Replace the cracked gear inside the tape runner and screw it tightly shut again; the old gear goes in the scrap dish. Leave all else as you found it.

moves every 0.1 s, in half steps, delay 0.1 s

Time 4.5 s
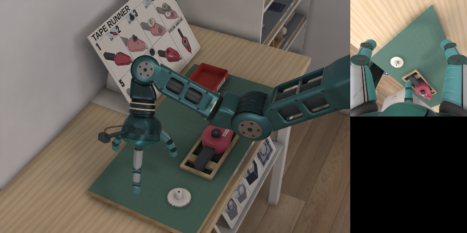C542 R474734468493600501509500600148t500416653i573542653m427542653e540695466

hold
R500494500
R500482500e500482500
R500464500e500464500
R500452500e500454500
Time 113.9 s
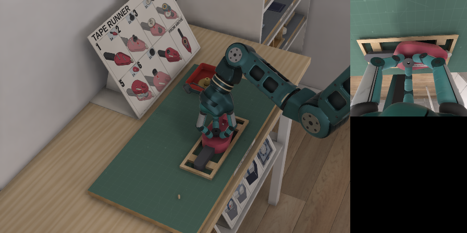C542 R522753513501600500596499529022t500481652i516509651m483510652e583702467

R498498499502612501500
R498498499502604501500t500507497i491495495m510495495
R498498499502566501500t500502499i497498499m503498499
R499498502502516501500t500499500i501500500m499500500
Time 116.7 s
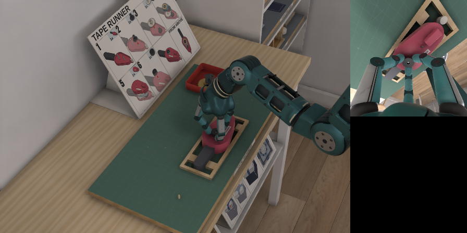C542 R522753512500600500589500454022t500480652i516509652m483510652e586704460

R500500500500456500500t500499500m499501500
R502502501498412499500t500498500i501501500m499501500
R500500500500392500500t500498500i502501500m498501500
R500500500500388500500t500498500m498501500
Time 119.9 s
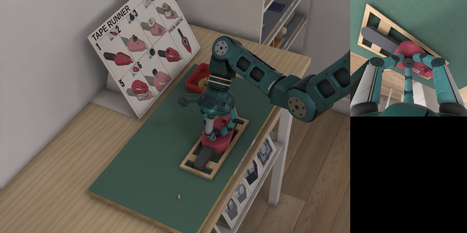C542 R522753512500600500542500591025t500479652i517510653m481511653e573695479

R501500498500608500500
R501500498500612500500t500508497i490494495m512493495
R500500500500612500500t500509496i489493494m513492493
R500500500500612500500t500510496i488493494
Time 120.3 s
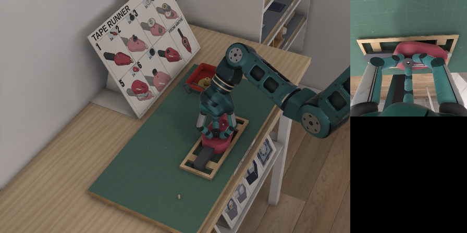C542 R522753512501600499596500529022t500480652i516509652m483510652e583702467

R498500499503612500500
R498500499503604500500t500507497i491495496m510494495
R498500499502564501500t500502499i497498499m504498499
R498500499502516501500t500499500i501500500m499500500
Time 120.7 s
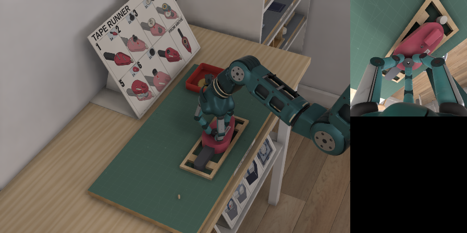C542 R522753512500600500589499454022t500480652i516509652m483510652e586704460

R500500500500458500500t500498500m499501500
R500500500500412500500t500498500i501501500m498501500
R500500500500392500500t500498500i502501500m498501500
R499500502500388500500t500498500m498501500
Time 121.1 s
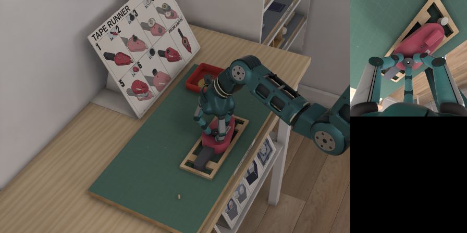C542 R522753512500600500598500482027t500477652i518510652m481511653e585704463

R499500502500388500500t500499500m498501500
R500500500498388499500t500502500i498499500m502499500
R502500501498388499500t500504500i496498500m504498500
R499500502497396500500t500504500
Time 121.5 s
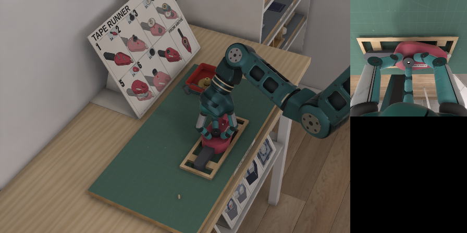C542 R522753512500600501573499569027t500477652i519511652m481511652e577697475

R500500500497434500500t500499500i499500500m501500500
R500500500498484499500t500503498i495497497m505497497
R500502500501542498500t500507497i490494495m510494495
R500500500501588498500t500509497i488493494m512493494
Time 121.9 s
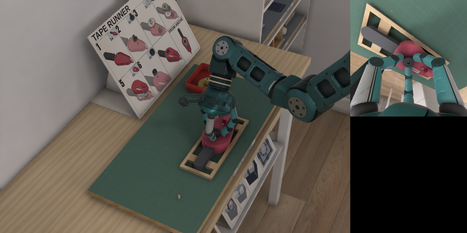C542 R522753512500600500542500591025t500478652i517510652m482510652e573695479

R500500500500608500500t500506498i492495496m509495496
R500500500500612500500t500507497i490494495m510494495
R500500500502612501500i489494494m512493494
R500500500502612501500t500509496i488493493m513493493
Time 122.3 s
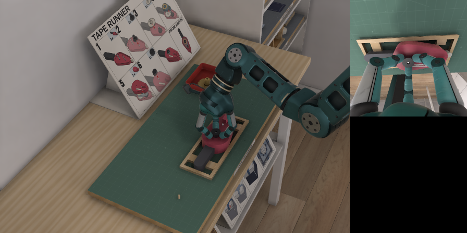C542 R522753512501600500592499539022t500480652i516509652m483510652e581701470

R501500498502612501500i488493494
R498500499502604501500t500507497i491495495m510494495
R498498499502566501500t500502499i497498499m503498499
Rt500499500i501500500m499500500
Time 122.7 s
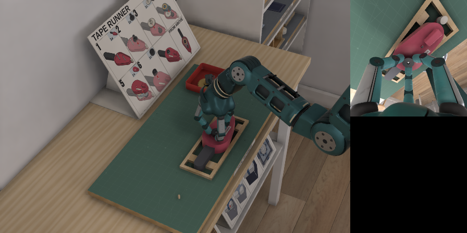C542 R522753512500600500592499460022t500480651i516509652m483510652e586704461

R498500499500504500500t500498500m499501500
Rt500498500i501501500m499501500
Rt500497500i501501500m498501500
Rt500499500i501501499
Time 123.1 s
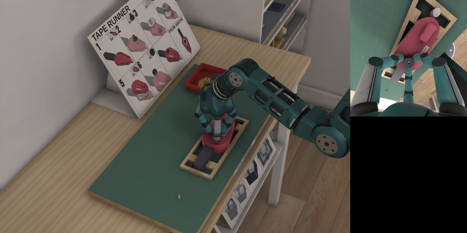C542 R522753512500600500587500450027t500477652i519511652m481511652e586704460

R500500500500492500500
R502502501498454499500
R503502500498412499500
R502500501500392500500
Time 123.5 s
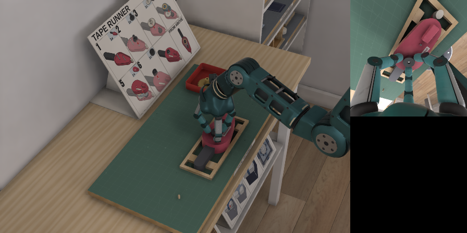C542 R522753512500600500593499463029t500477652i520511651m480511652e586704461

R499500502500388500500
R499500502499388502500
R499500502499388502500t500501501i500500501m501499501
R499500502500388500500t500506501i498499501m503498501
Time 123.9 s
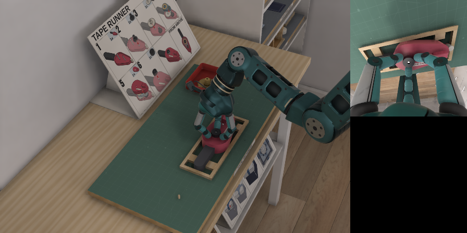C542 R522753512500600500586500552029t500477652i520511651m480511652e579699473

R500500500498394499500t500504501
R500500500498434499500t500505500i496498500m499500500
R500502503498484499500t500502499i499499499m502499499
R500502503501542498500t500505497i494497497m507496496
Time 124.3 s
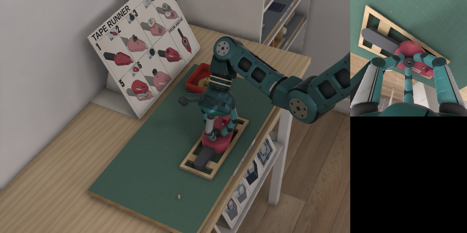C542 R522753512499600500542500591025t500481653i519511653m482511653e573695479

R502502501501588498500t500509496i490494495m513492494
R502500501500610500500t500512495i487493494m515491493
R502500501500614500500
R500500500500614500500
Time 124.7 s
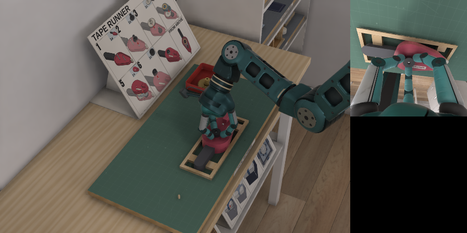C542 R522753512501600500582500558022t500481652i517510652m483510652e579699473

R500502500502612501500
R500502500503612500500
R501500498503604500500t500508497i491495496m511494495
R500500500502566501500t500503499i497498499m504498499
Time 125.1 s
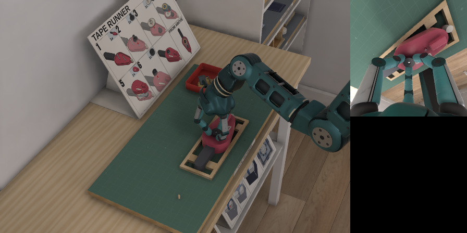C542 R522753512501600499597499478022t500482652i517510652m483510652e585704463

R500500500502516501500t500499500i501500500m499500500
R500502500500458500500t500499500m499501500
R501502498500412497500t500498500i501501500m498501500
R500502500500392500500t500498500i502501500m498501500
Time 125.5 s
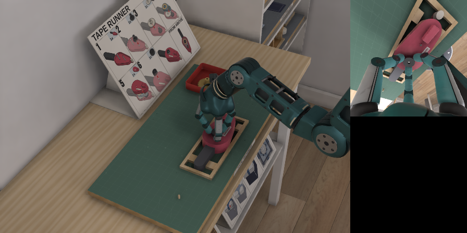C542 R522753512500600500593500463025t500480653i519511652m482510653e586704461

R499502502499386502500t500496500i503502500m497502500
R499502502500386500500m496502500
R500502500500388500500t500502500i498499500m502499500
R500502500498388499500t500504500i496498500m504498500
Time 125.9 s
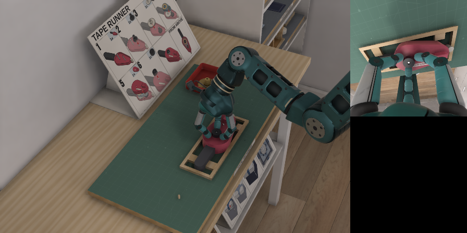C542 R522753512500600501590500543031t500477652i521512652m479512652e581701470

R500500500498396499500t500505500
R499500502498434499500t500499500i496498500m499500500
R499502502498484499500t500502499i497499499m503499499
R500502503500542500500t500506497i493496496m508495496
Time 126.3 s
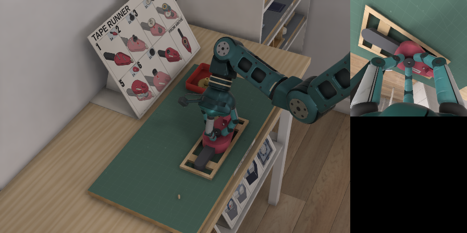C542 R522753512500600500541500591026t500480653i518510653m480511653e573695479

R502502501500588500500t500510496i488493494m514492494
R500500500500610500500t500511495i487493493m514492493
R500500500500614500500i488493494m513493494
R500500500500614500500t500510496
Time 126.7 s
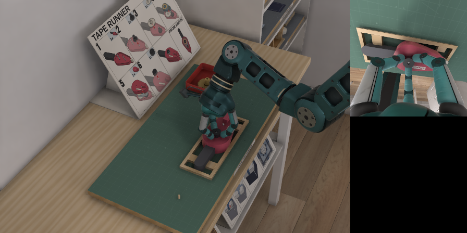C542 R522753512501600500587500549022t500481652i517510652m482510652e581701470

R500500500502614501500
R501500498503614500500
R498500499502606501500t500507497i491495496m510494496
R498500499502568501500t500503499i497498499m503498499
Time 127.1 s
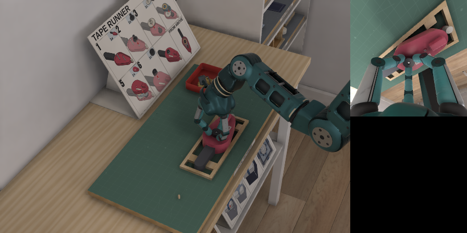C542 R522753512501600499598499479022t500481652i517510652m482510652e585704463

R498500499502518501500t500499500i501500500m499500500
R500502500501458498500t500499500m499501500
R500502500501412498500t500498500i501501500m498501500
R500502500500392500500t500498500i502501500m498501500
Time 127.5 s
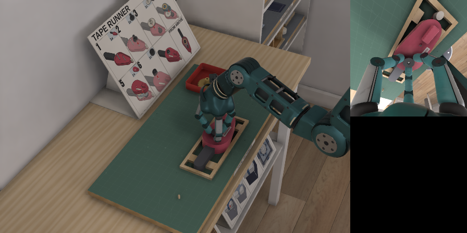C542 R522753512501600500596499472026t500480652i518511652m481511652e585704463

R500502500499388502500t500497500m498501500
R500502503499388502500m497501500
R499502502500388500500t500501501i498499501m501499501
R499502502498388499500t500504501i497498501m503498501
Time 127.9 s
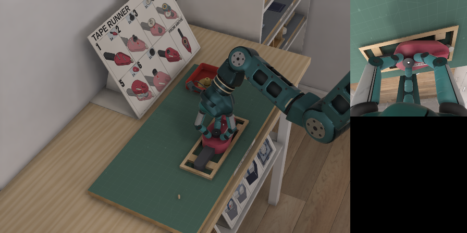C542 R522753512500600500590500543029t500477652i520511652m480512652e581701470

R500500500498396499500i496498500
R500502500498434499500t500500499i495497500m499500500
R502502501498484499500t500504498i495497498m505497498
R502502501501544498500t500509496i491495495m511494495
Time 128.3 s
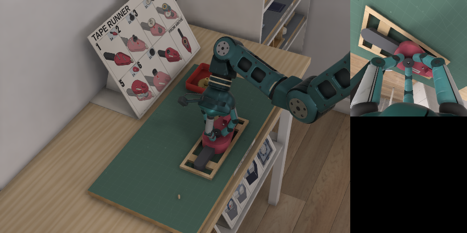C542 R522753512500600500542500591025t500479653i517510653m481511653e573695479

R502504501501588498500t500512495i487493492m516491492
R503502500500608500500i488493493
R503502500500614500500m514492493
R500502500500616500500
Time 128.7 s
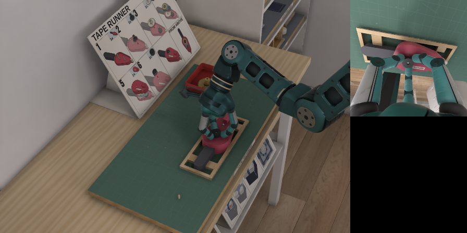C542 R522753512500600500587500550022t500480652i516509652m482510652e581701470

R500502500500614500500
R500502497502614501500
R498502499503606500500t500508497i491495496m510494495
R498502499502566501500t500503499i497498499m503498499
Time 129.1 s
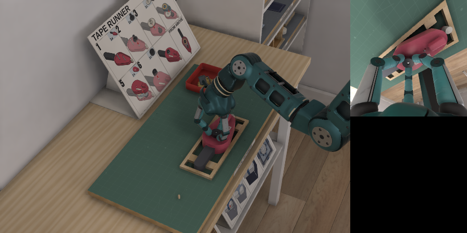C542 R522753512500600499595499469022t500481652i516509652m482511652e586704461

R497502500502518501500t500499500i501500500m499500500
R498502499501460498500t500499500
R498502499501414498500t500498500i501501500m499501500
R497502500500392500500t500498500i502501500m498501500
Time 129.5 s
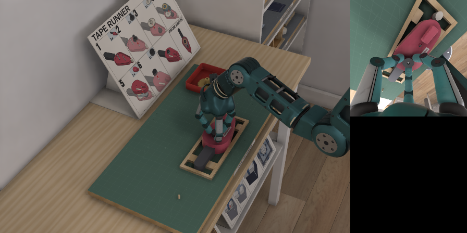C542 R523753512501600500596499471026t500479652i517510652m481511652e585704463

R499502502499386502500t500497500i502501500m497502500
R499502502499386502500t500496500i502501500m496502500
R499502502500386500500t500501500i499499500m501499500
R499502502500388500500t500503501i497498501m506496501
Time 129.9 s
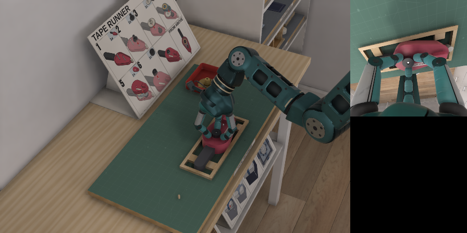C542 R522753512500600501585500552030t500476652i519511652m478513652e579699473

R500502500498396499500t500508501m508495501
R500502500498434499500t500498500i496498500m500500501
R499502502498476499500t500502498i496498497m502499498
R499504502498496499500t500506496i490494494m508496495
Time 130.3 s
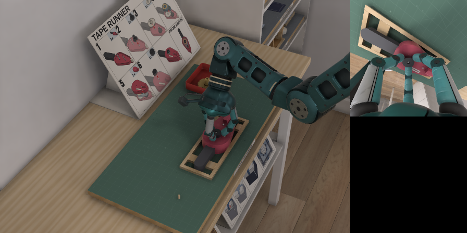C542 R522753512500600500540500591025t500478653i517510653m482511653e573695479

Rt500511496i487492493m513492493
Rt500509496i488493494m512493494
R500500500500508500500t500511495i485492492m515492492
R500500500500546500500t500512495i484491491m516491492
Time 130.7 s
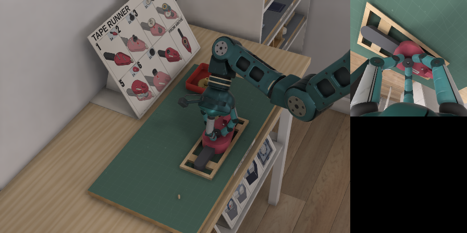C542 R522753512500600500541500591022t500480651i516509652m482510652e573695479

R500500500501588498500t500509497i488493494m512493494
R500500500500610500500t500509496i487493493m513493493
R500500500502614501500t500511495i485492492m515492492
R500500500502612501500t500512494i483491490m517491491
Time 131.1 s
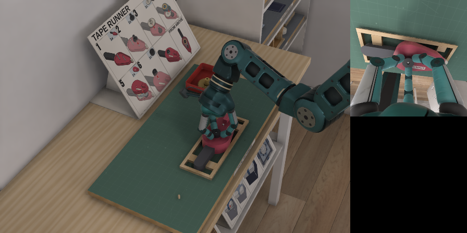C542 R522754513501600499588500548022t500480652i516509652m483510652e581701470

R500500500502612501500t500513494i482490490m518490490
R498500499500612500500
R498500499500604500500t500510496i487493493m514492493
R498500499502566501500t500503499i495497498m505497498
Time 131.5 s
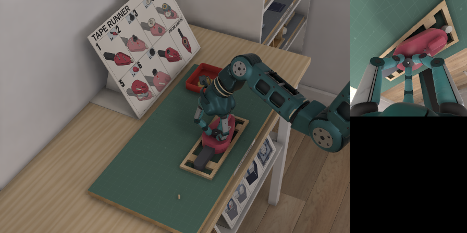C542 R522754512500600499595499468021t500481651i515509651m483510652e586704461

R498500499502516501500t500499500i501500500m499500500
R498500499501458498500t500499500m499501500
R500502500500412497500t500498500i501501500m498501500
R500502500500392500500t500498500i501501500m498501500
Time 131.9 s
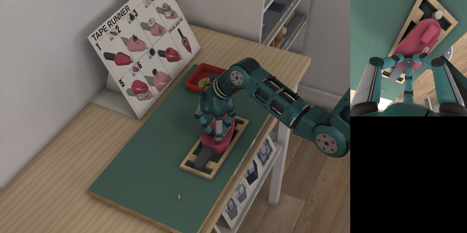C542 R522753512501600500596499471025t500479652i517510652m481511652e585704463

R500502500499388502500
R500502500499388502500m498501500
R499502502498386499500t500501501i499499501m501500501
R499502502498388499500t500503501i501500501m503498501
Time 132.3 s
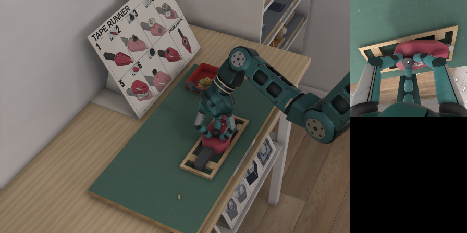C542 R522753512500600501585500552028t500477652i518511652m480512652e579699473

R499502502498396499500t500504500
R500502500498434499500t500499500m504498500
R500502500500484500500t500505498i492496497m506496497
R502502501500544500500t500511495i485491493m513493493
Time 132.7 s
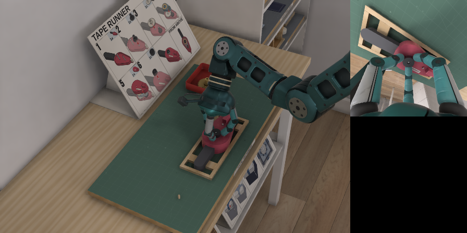C542 R522753512500600500541500591026t500479653i519511653m482510653e573695479

R500502503501590498500t500516493i480488489m518489489
R502502501501610498500t500513494i483490491m516491491
R500502500500614500500t500514494i482490490m518490490
R500502500500612500500
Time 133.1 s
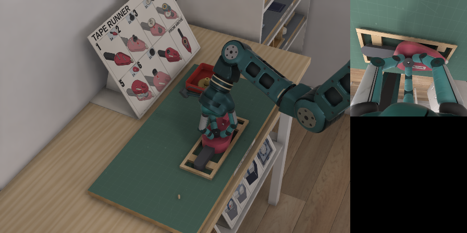C542 R522753513501600500582499558022t500481652i516509652m483510652e579699473

R500502500502612501500
R501502498502614501500
R498502499502606501500t500510496i486492493m514492493
R498500499502566501500t500503499i495497498m505497498
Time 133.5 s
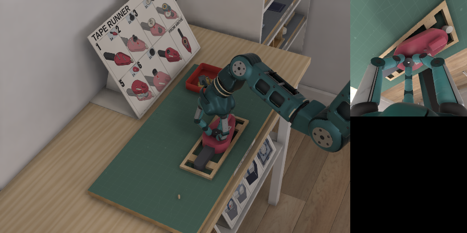C542 R522753512500600499595499468021t500481652i516509652m483510652e586704461

R498500499502516501500t500499500i501500500m499500500
R500502500501458498500t500499500m499501500
R500502500501412498500t500498500i501501500m499501500
R499502502500392500500t500498500i502501500m498501500
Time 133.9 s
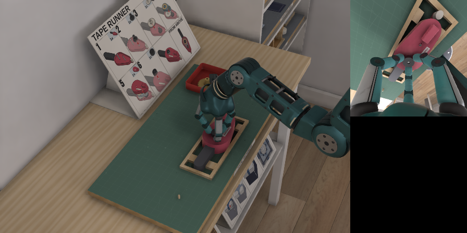C542 R522753512500600500593500463025t500479652i518510652m482511652e586704461

R499502502500388500500t500497500i503502500m497502500
R500502503498388499500
R500502503498388499500t500502500i498499500m501499500
R499502502497388500500t500504500i496498500m503498500
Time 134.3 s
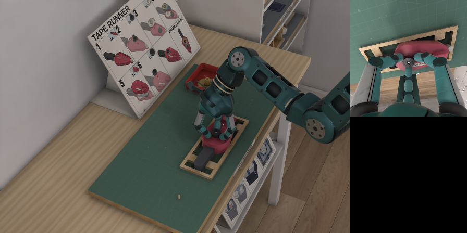C542 R522753512500600501586499552030t500477652i520512652m479512652e579699473

R500502500497394500500
R500502500500434500500t500498500i496498500m499500500
R500502500500484500500t500503499i497498499m503498499
R502502501500544497500t500509496i490494495m511494495
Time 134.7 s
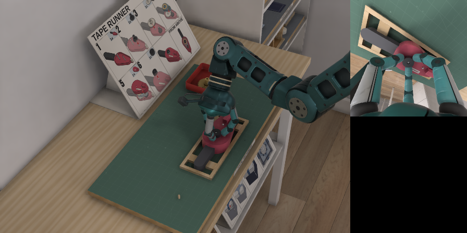C542 R522753512499600500542500591025t500479652i517510652m481511652e573695479

R502502501500590497500t500515494i483490490m518490491
R502502501500610500500t500514493i482490489m518490490
R501500498502614501500i483490490
R501500498502614501500t500513494
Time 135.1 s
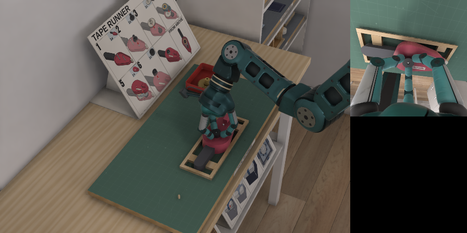C542 R522754513501600500581500558022t500481651i516509651m482510652e579699473

R500500500502614501500
R500500500502614501500
R498500499502606501500t500510496i487493493m513493493
R497500500502566501500t500503499i495497498m505497498
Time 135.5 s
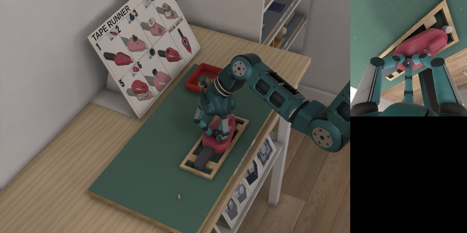C542 R522754512501600499598499478021t500481651i516509651m483510651e585704463

R497500500502516501500t500499500i501500500m499500500
R497500500503458500500t500499500
R500502500501414498500t500498500i501501500m499501500
R499502502500394500500t500498500i501501500m498501500
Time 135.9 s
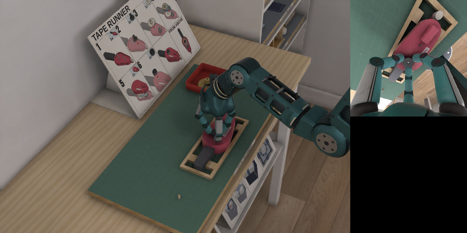C542 R522753512500600500593500464025t500479652i517510652m481511652e586704461

R499502502499388502500
R499502502499386502500t500498500i501501500m498501500
R499500502498388499500t500501501i499499501m501500501
R499500502498388499500t500503501i497498501m502499501
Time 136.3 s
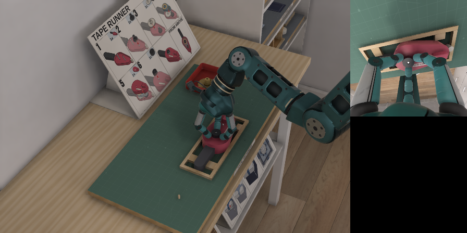C542 R522754512500600500585500552028t500477652i518511652m480512651e579699473

R500502500498394499500m503498501
R500502500500434500500t500499500i499499500m501499500
R500502500500484500500t500505498i493496497m507496497
R500502500498540499500t500512495i486492492m513492493
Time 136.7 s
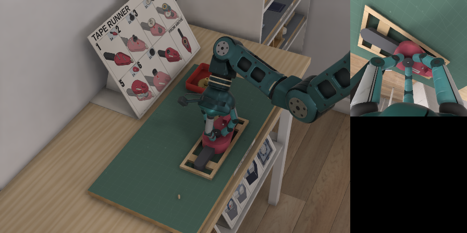C542 R522753512500600500542500591025t500479653i517510653m481511653e573695479

R502502501498582499500t500516492i481489488m519489489
R502502501500602500500t500514493i482490489
R500500500501606498500
R501500498501606498500i483490490
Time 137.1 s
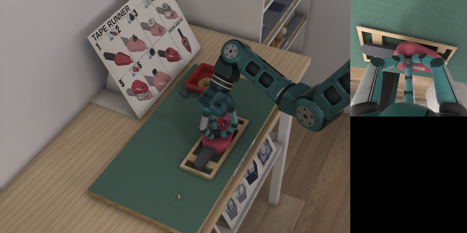C542 R522754513500600499585500553021t500481652i515509652m482510652e581700471

R498500499502604501500
R498500499502606501500
R498500499502598501500t500510496i487492493m513492493
R498500499502562501500t500503499i495497498m505497498
